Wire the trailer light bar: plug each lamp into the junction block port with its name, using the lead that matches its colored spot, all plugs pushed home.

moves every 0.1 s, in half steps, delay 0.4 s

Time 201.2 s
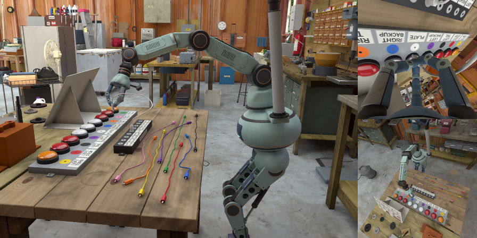C516 R420583597472581448465441427002t500494642i510502643m490502643e521514642

R497538493
R499520497t500519487i468486474m531486474
R500510500499500502500
R500504500
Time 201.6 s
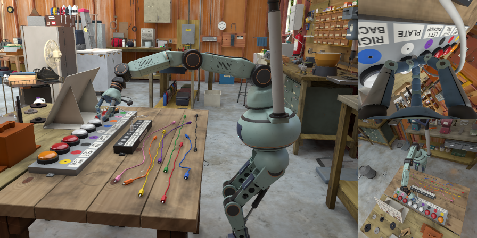C516 R413597589471575440466434433001t500495642i510502644m490502644e515534640

hold
hold
R500502500i468486473m532486473
R500502500501500498500
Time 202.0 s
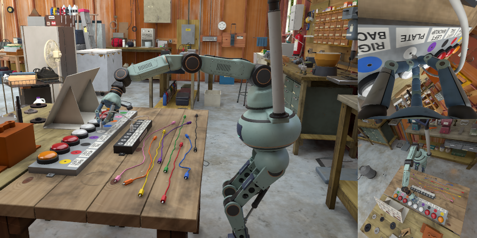C516 R412600589470574440467433434001t500495642i510502644m490502644e515535640

R497504498502500497500
R495506497505500496500
R497508498
R500508500
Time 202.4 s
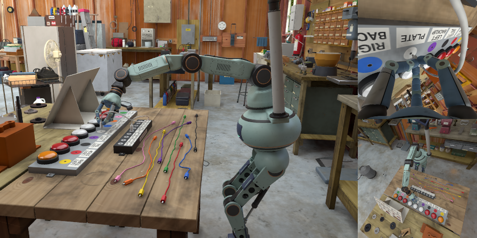C516 R412600589470574440466433434001t500496642i510502644m490502644e515536639

R501510503
R499510502
R500512500
R500514500
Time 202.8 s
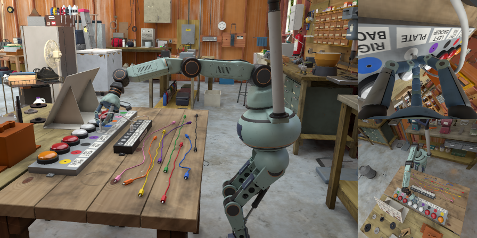C516 R412602589472576442465435432001t500496642i510502644m490502644e515541639

R500518500
R500522500
R500522500i468485472
R501522498m533484472
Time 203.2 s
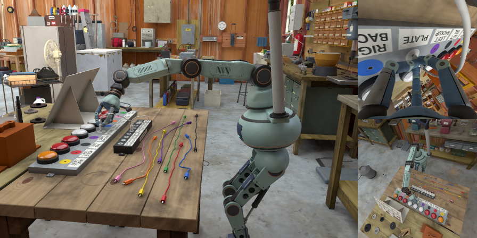C516 R412603589471576442465435433000t500496641i510502644m490502644e514542639

Rt500514490
hold
hold
hold
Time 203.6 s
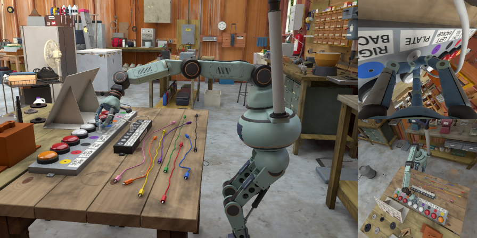C516 R412604589471576441465434433000t500500639i510504645m490504645e514543639

R500518500
R500522500
R501522498
hold
R501520498502500497500
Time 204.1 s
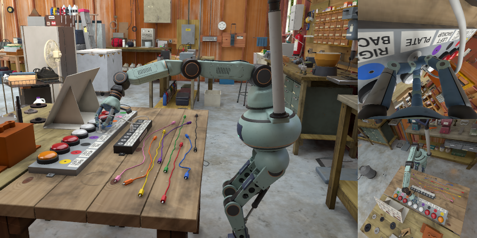C516 R412605589471576441465434433000t500501638i510504645m490504645e514543639

hold
hold
R501510498t500511492
R500502500t500504497i475487481m525487481
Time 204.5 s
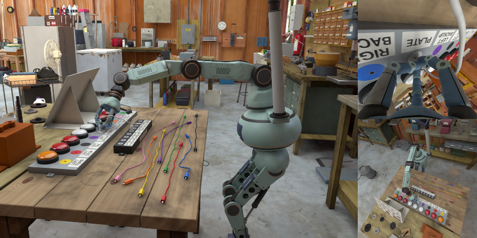C516 R412605589471575441465434433000t500502638i510504645m490504645e514544639

R500502500t500489505i493497495m507498495
R500502500t500479508i506506501m494506501
R499502497506500499500t500480508i509508502m491508502
R499498497509500497500i510509502m490509502
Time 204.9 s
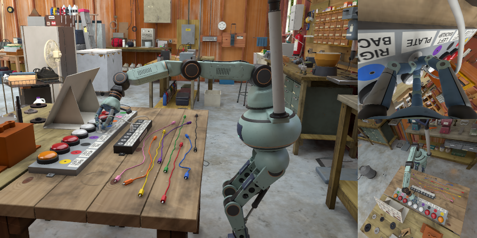C516 R412605589472576442465435433000t500501638i510504645m490504645e514544639

R501498498509500497500t500493502i508507502m494504502e497560491
Rt500494501i503502500m499501500
R502502501501500498500i499499500
Rt500493502
